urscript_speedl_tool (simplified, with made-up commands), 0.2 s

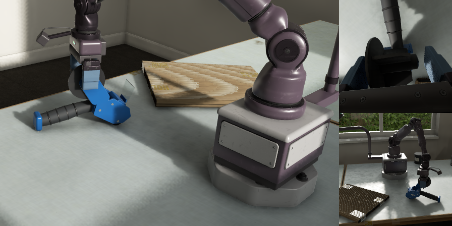R -161 475 1231, 0 100 0, -41 0 91, 94. Camera 1346, 4 41 91, 99 -10 0

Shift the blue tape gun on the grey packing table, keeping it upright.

speedl(in_tool([0.000, 0.000, 0.000, 0.00, 0.00, 0.00]), a=5)
rq_move(0)
